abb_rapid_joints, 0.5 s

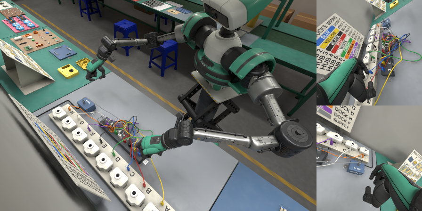R joints 60 39 -41 83 45 -74 22, 639 -250 144, -1 0 -100, 100 8 -1, 11, tips 17 28 106, 17 66 107, 7 44 74, -10 40 66, -21 39 60. L joints 73 75 -72 108 80 -49 -1, 527 282 142, 8 3 -100, -84 55 -5, 14, tips 18 -26 106, 17 -67 108, 6 -43 74, -10 -40 66, -21 -39 59. Torso joints 272. Base. Camera 658 577 796, -31 -59 -74, -91 40 6
T_ROB_R: MoveAbsJ [59.6,39.5,-40.8,83.2,45.2,-74.3,21.9], vmax, fine, tool0;
T_ROB_R: g_MoveTo 11.4;
T_ROB_R: Set_thumb [17.4,28.4,106.4];
T_ROB_R: Set_index [17.5,66.1,107.4];
T_ROB_R: Set_middle [6.6,43.5,73.8];
T_ROB_R: Set_ring [-9.7,39.9,65.9];
T_ROB_R: Set_little [-21.4,39.0,59.6];
T_ROB_L: MoveAbsJ [73.4,74.6,-71.7,107.6,80.2,-48.7,-1.1], vmax, fine, tool0;
T_ROB_L: g_MoveTo 13.7;
T_ROB_L: Set_thumb [17.5,-26.5,105.9];
T_ROB_L: Set_index [17.2,-66.9,107.6];
T_ROB_L: Set_middle [6.2,-43.4,74.0];
T_ROB_L: Set_ring [-9.7,-40.3,66.0];
T_ROB_L: Set_little [-21.1,-39.4,59.4];
Set_torso [272.0];
Set_base [0.0,0.0,0.0];

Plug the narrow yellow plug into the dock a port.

T_ROB_R: MoveAbsJ [59.6,39.4,-40.8,83.1,45.1,-74.2,21.9], vmax, fine, tool0;
T_ROB_R: g_MoveTo 11.5;
T_ROB_R: Set_thumb [17.3,28.6,106.4];
T_ROB_R: Set_index [17.5,66.0,107.3];
T_ROB_R: Set_middle [6.6,43.6,73.9];
T_ROB_R: Set_ring [-9.7,39.9,66.1];
T_ROB_R: Set_little [-21.0,39.1,59.2];
T_ROB_L: MoveAbsJ [73.2,72.8,-72.0,123.3,57.9,-62.2,43.1], vmax, fine, tool0;
T_ROB_L: g_MoveTo 13.9;
T_ROB_L: Set_thumb [17.6,-26.5,105.9];
T_ROB_L: Set_index [17.2,-66.6,107.6];
T_ROB_L: Set_middle [6.1,-43.5,74.2];
T_ROB_L: Set_little [-20.8,-39.5,59.6];
